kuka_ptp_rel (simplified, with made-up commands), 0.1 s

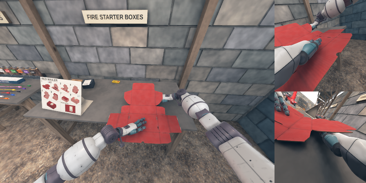R joints 75 23 -47 41 107 -65 -88, 886 -153 755, 10 32 -94, 22 92 33, 35, tips 72 128 92, 38 178 120, 6 189 126. L joints 28 38 -35 116 42 -44 13, 547 44 736, 1 -38 -93, -84 50 -21, 40, tips 72 -128 92, 38 -178 118, 10 -198 114. Torso joints 480. Base. Camera 201 8 1455, 78 7 -62, 10 -100 0

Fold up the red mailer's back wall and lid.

R: PTP_REL {A1 -0.03, A2 0.05, A3 -0.01, A4 0.14, A5 -0.01, A6 0.03, A7 0.09}
R: GRIP(35.1)
L: GRIP(24.9)
L: SET_middle({middle_x -0.7, middle_y 0.9, middle_z 1.7})
